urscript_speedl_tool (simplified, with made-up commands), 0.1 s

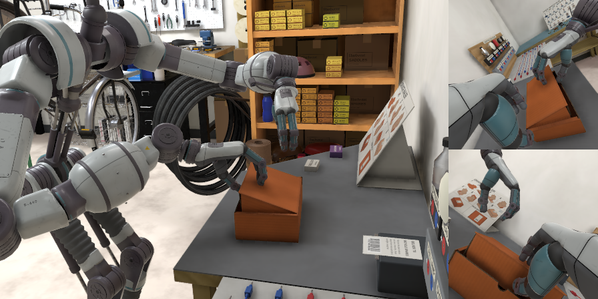R 42 473 1105, 51 86 2, 86 -51 -3, 38, tips 22 27 153, 29 84 154, 6 85 154. L 156 415 1249, 1 99 -17, -5 17 98, 46, tips 21 -25 153, 30 -91 155, 6 -91 154. Base. Camera 591, -2 32 95, 100 6 0

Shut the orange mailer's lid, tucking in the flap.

right: speedl(in_tool([0.011, -0.031, 0.013, 0.60, -0.02, 0.09]), a=5)
right: rq_move(202)
right: set_thumb([0.000, -0.016, -0.005])
right: set_index([0.000, 0.016, 0.001])
right: set_middle([0.000, 0.000, 0.000])
left: speedl(in_tool([0.000, 0.000, 0.000, 0.00, 0.00, 0.00]), a=5)
left: rq_move(157)
left: set_thumb([0.000, 0.000, 0.000])
left: set_index([0.000, 0.000, 0.000])
left: set_middle([0.000, 0.000, 0.000])
set_base([0.000, 0.000, 0.00])
